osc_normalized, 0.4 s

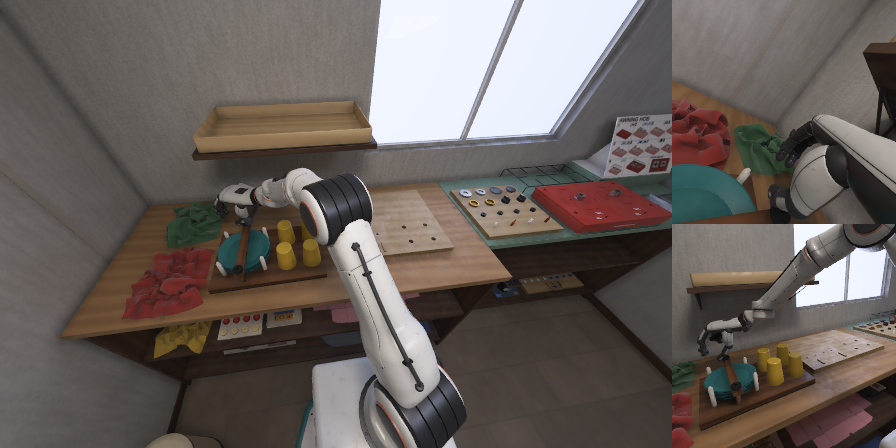R 729 466 977, 22 38 -90, 46 78 43, 41, tips 22 37 176, 34 100 178, 9 100 178, -14 58 94, -30 55 85. Base. Head -8 45. Camera 22 147 1590, 70 -10 -70, -14 -99 0

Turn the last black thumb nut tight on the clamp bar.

[0.060, 0.002, 0.000, 0.000, 0.000, 0.000, 0.30, -0.010, -0.030, 0.005, 0.000, 0.000, 0.000, 0.000, 0.000, 0.000, 0.000, 0.000, 0.000, 0.000, 0.000, 0.000, 0.000, 0.000, 0.000, 0.000, 0.000]
